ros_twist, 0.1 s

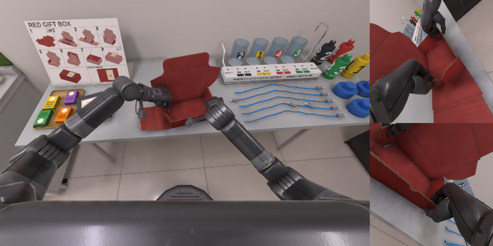R 454 -125 897, 17 -26 -95, 97 19 12, 4, tips 16 32 124, 17 57 123, 7 46 67, -10 40 59, -21 40 53. L 488 91 907, 21 -3 -98, -36 93 -11, 0, tips 11 -45 123, 16 -55 126, 6 -45 63, -10 -43 56, -22 -42 51. Base. Head 0 58. Camera 58 1 1456, 53 0 -85, 0 -100 0

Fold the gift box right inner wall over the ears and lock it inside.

right_twist: {linear: {x: 0.000, y: 0.000, z: 0.000}, angular: {x: 0.00, y: 0.00, z: 0.00}}
right_gripper: {position: 0.000}
right_thumb: {thumb_x: 0.005, thumb_y: 0.019, thumb_z: 0.000}
right_index: {index_x: 0.002, index_y: -0.013, index_z: -0.006}
right_middle: {middle_x: 0.000, middle_y: 0.009, middle_z: -0.018}
right_ring: {ring_x: 0.001, ring_y: 0.006, ring_z: -0.012}
right_little: {little_x: 0.000, little_y: 0.000, little_z: 0.000}
left_twist: {linear: {x: 0.000, y: 0.000, z: 0.000}, angular: {x: 0.00, y: 0.00, z: 0.00}}
left_gripper: {position: 0.000}
left_thumb: {thumb_x: 0.000, thumb_y: 0.000, thumb_z: 0.000}
left_index: {index_x: 0.000, index_y: 0.000, index_z: 0.000}
left_middle: {middle_x: 0.000, middle_y: 0.000, middle_z: 0.000}
left_ring: {ring_x: 0.000, ring_y: 0.000, ring_z: 0.000}
left_little: {little_x: 0.000, little_y: 0.000, little_z: 0.000}
cmd_vel: {linear: {x: 0.000, y: 0.000}, angular: {z: 0.00}}
head: {pan: 0.00, tilt: 0.00}
